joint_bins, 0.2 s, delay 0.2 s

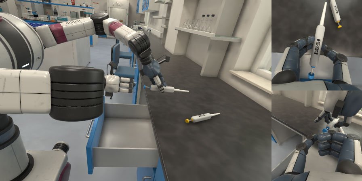R joints 106 2 70 112 3 81 1, 588 164 968, 88 43 -19, 47 -84 28, 0, tips 0 0 145, 23 11 108, 0 11 108, -23 11 108. L joints 123 31 69 93 75 64 -23, 728 150 967, 54 0 -84, 0 -100 0, 17, tips 0 19 144, 23 -14 146, 0 -16 147, -23 -84 143. Torso joints 142. Camera 541 -482 1257, 9 89 -44, 99 -6 9

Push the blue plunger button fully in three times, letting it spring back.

128 130 127 121 127 119 128 0 128 128 128 128 128 128 128 128 128 128 128 128 128 128 128 128 128 128 128 6 128 128 128 128 128 128 128 128 128 128 128 128 128
